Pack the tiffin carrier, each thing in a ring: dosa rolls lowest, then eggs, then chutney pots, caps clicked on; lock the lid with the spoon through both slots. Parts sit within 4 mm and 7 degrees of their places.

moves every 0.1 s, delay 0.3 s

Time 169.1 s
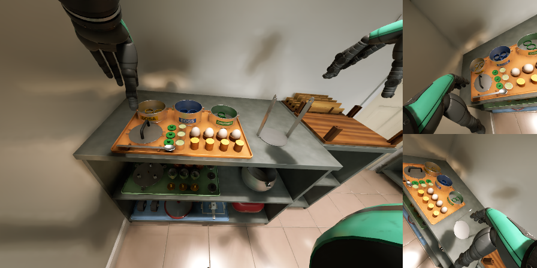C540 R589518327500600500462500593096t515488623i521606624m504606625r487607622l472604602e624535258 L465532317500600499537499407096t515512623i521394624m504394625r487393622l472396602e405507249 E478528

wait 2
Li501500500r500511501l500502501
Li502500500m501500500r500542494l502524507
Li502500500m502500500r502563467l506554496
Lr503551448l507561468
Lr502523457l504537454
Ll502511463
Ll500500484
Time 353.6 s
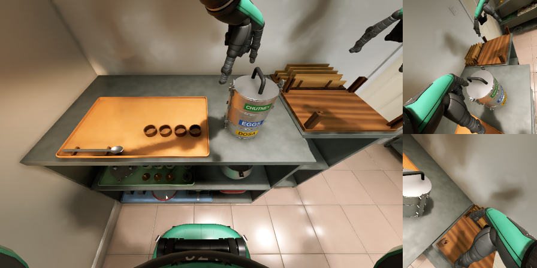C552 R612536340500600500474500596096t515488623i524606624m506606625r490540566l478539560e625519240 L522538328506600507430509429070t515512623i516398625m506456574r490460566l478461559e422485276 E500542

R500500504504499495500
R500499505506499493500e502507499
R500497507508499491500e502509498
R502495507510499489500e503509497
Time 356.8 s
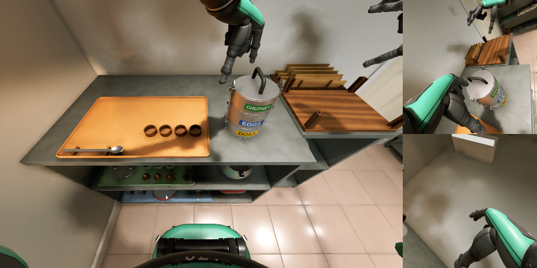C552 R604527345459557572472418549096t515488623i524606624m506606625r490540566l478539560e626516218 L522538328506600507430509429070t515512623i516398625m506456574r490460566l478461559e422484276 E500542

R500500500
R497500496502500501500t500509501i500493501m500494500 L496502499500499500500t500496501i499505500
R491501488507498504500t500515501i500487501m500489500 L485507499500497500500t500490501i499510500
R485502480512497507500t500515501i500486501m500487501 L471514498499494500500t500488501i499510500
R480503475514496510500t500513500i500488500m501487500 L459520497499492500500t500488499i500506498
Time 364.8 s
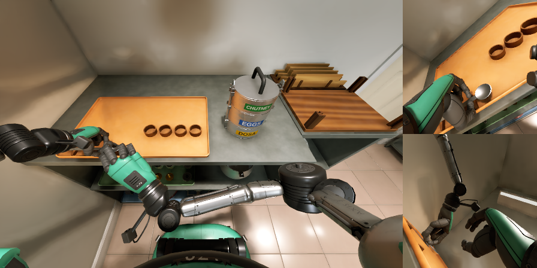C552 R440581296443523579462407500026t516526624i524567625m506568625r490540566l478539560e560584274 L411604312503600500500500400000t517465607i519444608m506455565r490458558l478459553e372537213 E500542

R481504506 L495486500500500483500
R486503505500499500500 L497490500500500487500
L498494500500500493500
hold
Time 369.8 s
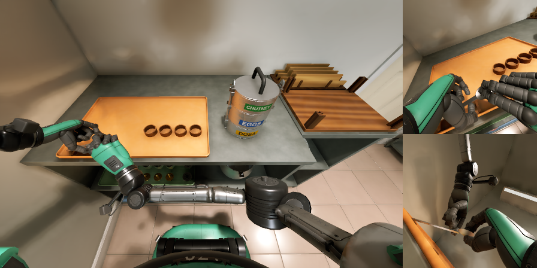C552 R421588311450522583464407503001t515538624i524554625m507554626r490543556l478542550e539588267 L410595312537593500500500400010t517471607i518435608m506456572r490460564l478459556e374539206 E500542

Ll501501501
hold
Rt502525489i498489496m498487493l501500501 L500498500
Rt505540477i496481491m497479487r500499501 L496488500l500501501
Rt509550463i494475486m496473481 L493478502
Rt509550462i494474485 L495473509500503504500
Rt509550463i495473484m497472480r500501499 L501473516501506508500l501500500
L507471525502509513500
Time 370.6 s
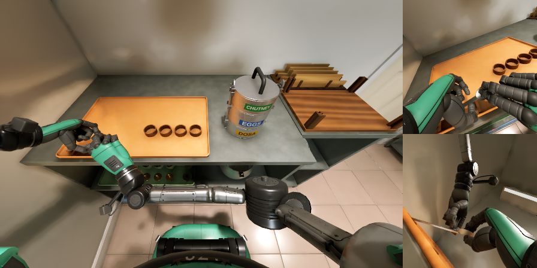C552 R421588311450522583464407503000t515538624i523553625m508553625r490543556l478542551e539588267 L409593312537593500500500400010t517471607i518435608m506456574r490460566l478461559e374539205 E500542

R501500500500500501500 L511470531502510515500
R502497500501499507500 L514467534502511516500
R504494500502498514500e495501496 L518466533502511516500
R505491500503497519500e492503493 L525465531502511514500
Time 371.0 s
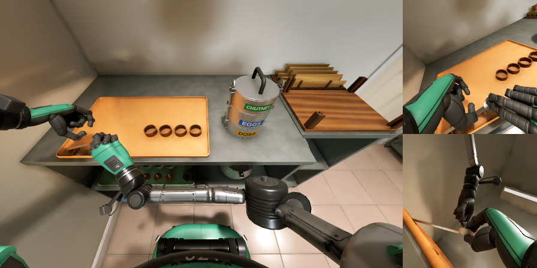C552 R421588311450522583464407503000t515540623i523554625m506553625r490543556l478542551e539588267 L409582318528596499493501400010t517471607i518435608m506456574r490460566l479461559e372537212 E500542

R505491500503497520500 L533465528502511511500
R506492500503497520500 L540467523502510507500
R507491500503497520500 L544469518501508503500e512479537
R513491501503497517500e495500496 L546471514500507500500e514478534
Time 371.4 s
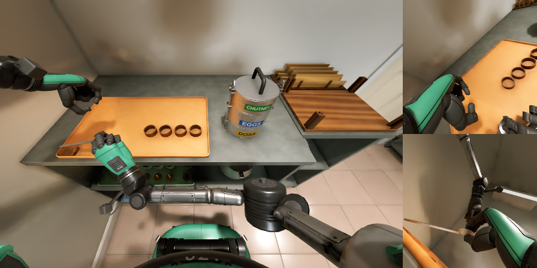C552 R422587311446514583476403501000t515540623i523553625m506553625r490543556l478542551e537588265 L413571330508600498479500402010t517471607i518435608m506456574r490460566l479461559e371529231 E500542

R520489500502498514500e507506496 L547471513500507500500e516478533
R535489501501499508500e530510500 L549472512501507500500e518480533
R546486501e548509505 L549472513501507500500e521480532
R555485503e558504507 L548472513500507499500e524480531
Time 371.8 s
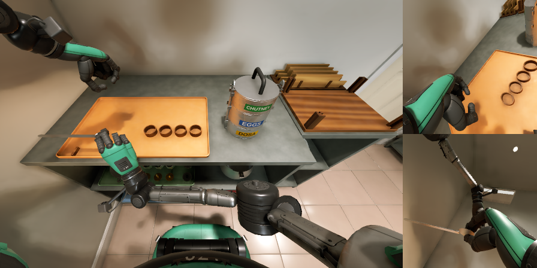C552 R424583311441494580504400496000t515540623i523553625m506553625r490543556l478542551e533588264 L429558339500600499466499406010t517471607i518435608m506456574r490460566l479461559e376521248 E500542

R556486501e558501505 L548473512500507499500e527480531
R556485502e557496502 L548472512500507499500
R555485501e556493499 L549473511501507500500
R556485502e554489497 L550475510501508500500
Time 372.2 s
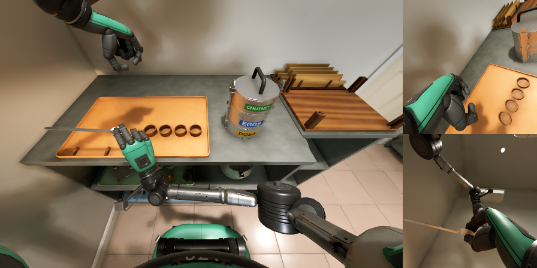C552 R439577312440488579514401495000t515540623i523553625m506553625r490543556l478542551e550591265 L449547344499600500457499410010t517471607i518435608m506456574r490460566l479461559e385512261 E500542

R556487502e554486494 L552478509500508500500
R556488502e552482492 L553482507500505500500
R557489502e551478489 L554485506
R557490502e549475487 L555488503501501499500
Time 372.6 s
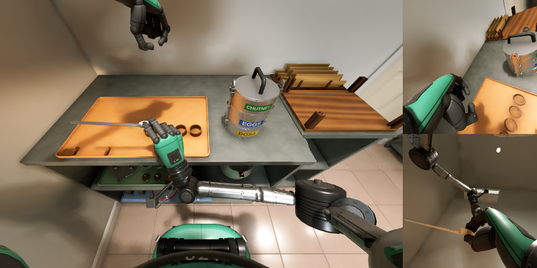C552 R465571312440488579513401495000t515540623i523553625m506553625r490543556l478542551e573588265 L471534350500600500447500415010t517471607i518435608m506456574r490460566l479461559e398504273 E500542

R557491501e547473484 L556490501
R557492501e544470481 L556494500
R557493502e541468479 L556496499
R557494502e537466477 L556497498
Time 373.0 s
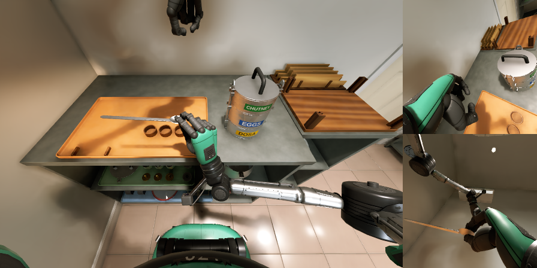C552 R488566313440488579513401495000t515540623i523553625m506553625r490543556l478542551e595580261 L493528353500600499443499418010t517471607i518435608m506456574r490460566l479461559e414499282 E500542

R557496502e533466475 L554498498
R557497502t508549464e529465474 L546498498
R557498501e524466474 L534499498
R557498502e520466475 L518499499
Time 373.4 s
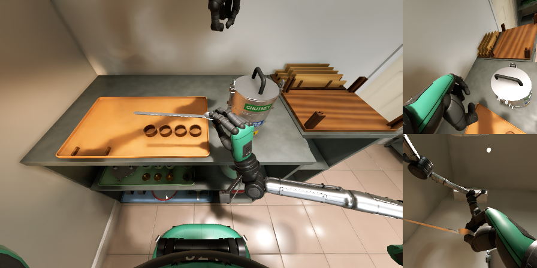C552 R508564314440488579514401495000t515540623i523553625m506553625r490543556l478542551e612566252 L513527352500600499442499418010t517471607i518435608m506456574r490460566l479461559e433496287 E500542

R557498502
R557499502
R557500502
R557499502
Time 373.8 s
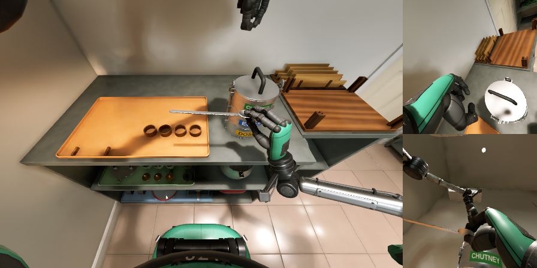C552 R535562314440488579514401495000t515540623i523553625m506553625r490543556l478542551e622552241 L531526352500600500442500418010t517471607i518435608m506456574r490460566l479461559e446495287 E500542

R558499502
R558499502
R557499502
R557499502
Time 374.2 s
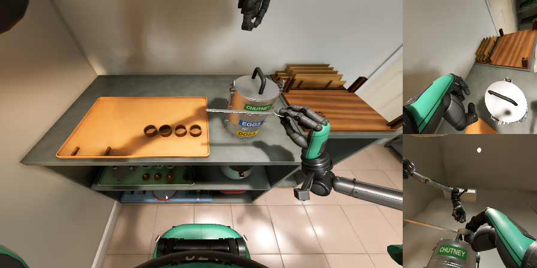C552 R558562315440488579514401495000t515540623i523553625m506553625r490543556l478542551e627540232 L531526352500600500442500418010t517471607i518435608m506456574r490460566l479461559e446495287 E500542

R557499502
R557499502
R558499502
R558499503
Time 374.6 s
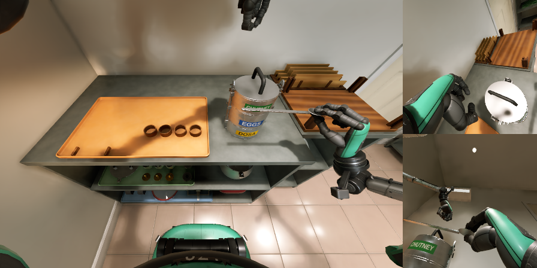C552 R582561316440488579514401495000t515540623i523553625m506553625r490543556l478542551e628534227 L531526352500600500442500418010t517471607i518435608m506456574r490460566l479461559e446495287 E500542

R556499505
R548499512
R538499520
R525500529
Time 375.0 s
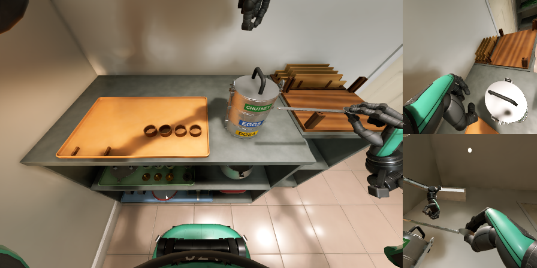C552 R606561316440487579514401495000t515540623i523553625m506553625r490543556l478542551e628533227 L531526352500600500442500418010t517471607i518435608m506456574r490460566l479461559e446495287 E500542

R515501536
R506500541
R500500542e491519528
R497500538
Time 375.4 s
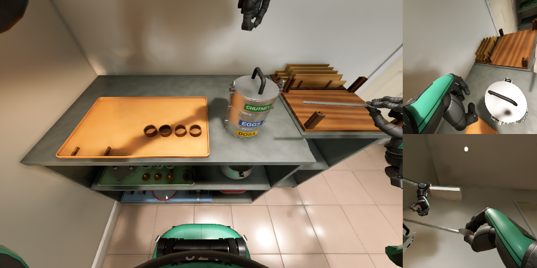C552 R622560323440488579514401495000t515540623i523553625m506553625r490543556l478542551e627539232 L531526352500600500442500418010t517471607i518435608m506456574r490460566l479461559e446495287 E500542

R497500532
R498501519
hold
Rt507548465m497472479
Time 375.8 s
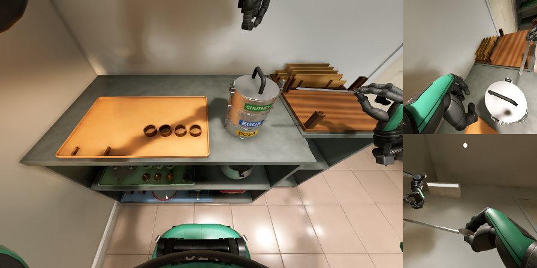C552 R624560339440487579514401494000t515540623i523553625m506553625r490543556l478542551e624547242 L531526352500600500442500418010t517471607i518435608m506456574r490460566l479461559e446495287 E500542

L500500499
hold
hold
R496497501500501498500 L488502497503497499500
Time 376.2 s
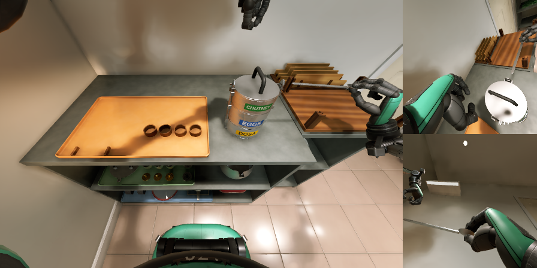C552 R623560344440487579514401494000t515540623i523553625m506553625r490543556l478542551e622549246 L531526352500600500442500418010t517471607i518435608m506456574r490460566l479461559e446495287 E500542

R492495502500501496500 L476506492507494497500
R489493502501501494500 L465509488511491494500
R489494502501500494500 L460512485512490493500
R493496502 L462516483513490493500e449493481
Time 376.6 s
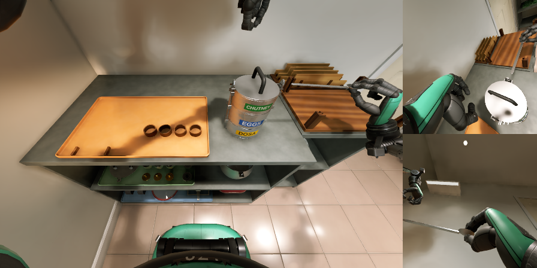C552 R623561344440487579514401495000t515540623i523553625m506553625r490543556l478542551e622549246 L531526352500600500443500418010t517471607i518435608m506456574r490460566l479461559e444495287 E500542

L467520483513490494500
L474526482512490494500
L480530482513490494500
L487535482514491495500
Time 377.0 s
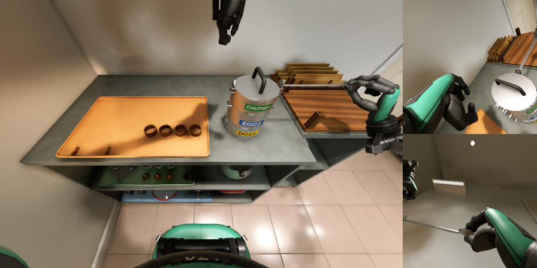C552 R619559345440491580506400494000t515540623i523553625m506553625r490543556l478542551e623547245 L517530348507598516454518413010t517471607i518435608m506456574r490460566l479461559e422492282 E500542

L493539483515493495500
L501544483516494495500e508517515
L507547483516494496500
L511548482516494496500
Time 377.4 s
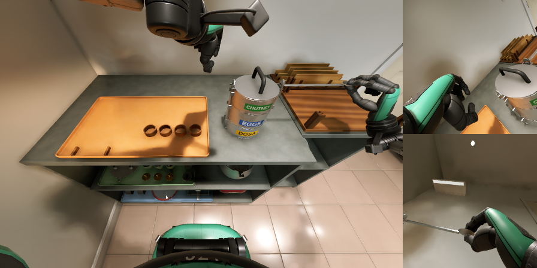C552 R619559345440491580506400494000t515540623i523553625m506553625r490543556l478542551e623547245 L507541341512593536469538413010t517471607i518435608m506456574r490460566l479461559e411494278 E500542

Re500501500 L511548483515494496500e537532528
L510539486512495496500e535529522
L507528490509497497500e530522514
L504515495505498499500e516514508
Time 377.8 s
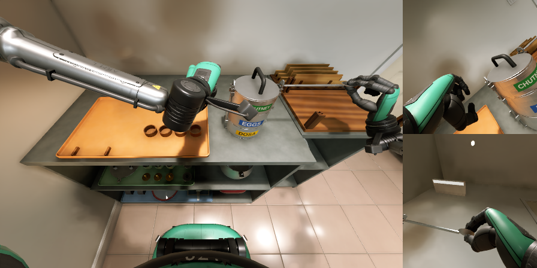C552 R619559345440491580506400494000t515540623i523553625m506553625r490543556l478542551e623547245 L507559335513582556479557421010t517471607i518435608m506456574r490460566l479461559e418504286 E500542

Le506505503
L500501500500500500500
R500497500
hold
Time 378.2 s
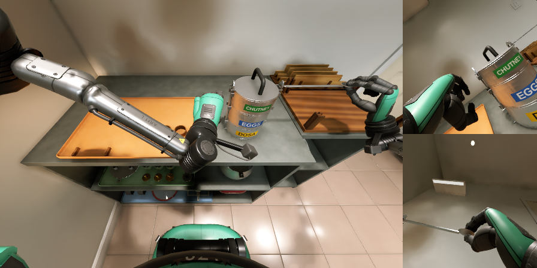C552 R619559345440491580506400494000t515540623i523553625m506553625r490543556l478542551e623547245 L511573330513571569487571430010t517471607i518435608m506456574r490460566l479461559e429513293 E500542

hold
R498498500
R496497500
R494497500
